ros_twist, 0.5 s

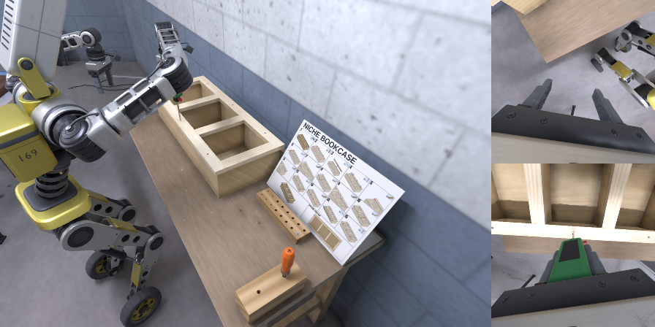R 470 -36 313, 0 -1 -100, 1 -100 1, 42. L 333 300 254, -5 -1 -100, -82 -57 5, 78. Base. Camera -104 -924 810, 56 50 -66, 67 -75 1

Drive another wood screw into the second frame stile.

right_twist: {linear: {x: 0.000, y: -0.001, z: -0.004}, angular: {x: 0.00, y: 0.00, z: 0.00}}
right_gripper: {position: 0.032}
left_twist: {linear: {x: 0.000, y: 0.000, z: 0.000}, angular: {x: 0.00, y: 0.00, z: 0.00}}
left_gripper: {position: 0.078}
cmd_vel: {linear: {x: 0.000, y: 0.000}, angular: {z: 0.000}}
